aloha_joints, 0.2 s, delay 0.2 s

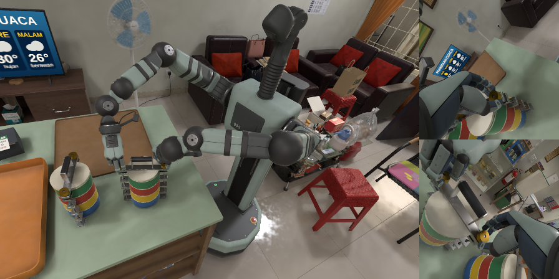R joints 128 28 35 75 15 -45 -79, 599 -165 212, -1 -1 -100, 43 90 -1, 21, tips 9 22 104, 21 56 105, 5 56 105, -8 36 47. L joints 120 8 63 78 28 -48 -96, 478 -80 212, 0 -1 -100, 27 96 0, 22, tips 17 -22 104, 20 -58 106, 3 -56 105, -9 -36 47. Torso joints 679. Base. Camera 776 330 810, -59 -45 -67, -71 69 15
[2.088, 0.137, 1.104, 1.369, 0.495, -0.829, -1.683, 0.27, 0.017, -0.022, 0.104, 0.020, -0.058, 0.106, 0.003, -0.056, 0.105, -0.009, -0.036, 0.047, 2.237, 0.481, 0.613, 1.312, 0.255, -0.789, -1.376, 0.27, 0.009, 0.022, 0.104, 0.021, 0.056, 0.105, 0.005, 0.056, 0.105, -0.008, 0.036, 0.047, 0.679, 0.000, 0.000, 0.000]

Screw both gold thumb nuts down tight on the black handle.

[2.138, 0.134, 1.116, 1.341, 0.503, -0.897, -1.666, 0.60, 0.013, -0.009, 0.104, 0.020, -0.069, 0.106, 0.005, -0.070, 0.105, -0.009, -0.034, 0.054, 2.287, 0.469, 0.614, 1.289, 0.272, -0.845, -1.355, 0.60, 0.013, 0.009, 0.104, 0.020, 0.070, 0.105, 0.005, 0.070, 0.105, -0.008, 0.034, 0.054, 0.679, 0.000, 0.000, 0.000]
